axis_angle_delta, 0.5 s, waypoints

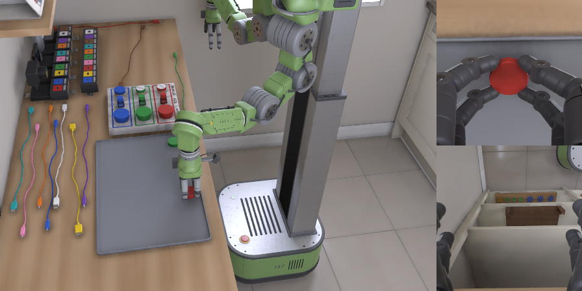R 188 -542 -4, 0 0 -100, 0 100 0, 126, tips 18 -74 147, 18 74 147, -18 74 147, -18 -74 147. L 421 428 39, 0 0 -100, 3 100 0, 18, tips 20 16 146, 18 -18 146, -18 -18 146, -18 18 145. Base. Camera 551 1483 1157, -15 -74 -66, -98 17 3

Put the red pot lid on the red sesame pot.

right position: -0.1 -0.1 0.0; rotation: 0.40 -0.77 0.50 0.1
left position: 3.9 -6.8 5.0; rotation: 0.03 -0.01 -1.00 8.3; gripper: 0.3; thumb: -0.1 -2.3 -1.2; index: 0.0 3.3 -1.7; middle: 0.0 3.3 -1.7; ring: 0.0 -3.1 -1.6
base: 0.0 0.0 0.0
